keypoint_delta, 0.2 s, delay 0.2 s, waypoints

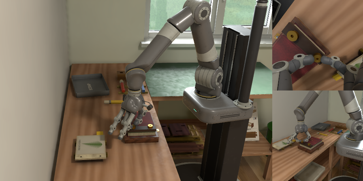R 14 836 1379, -1 100 0, -64 -1 -77, 16, tips 0 -21 158, 30 125 157, 0 18 160, -30 126 156. Base. Camera 913, 1 42 91, 100 -3 0

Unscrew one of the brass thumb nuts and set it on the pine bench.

R499500500475500494527500507t500517489i500501500m500471481r500500500
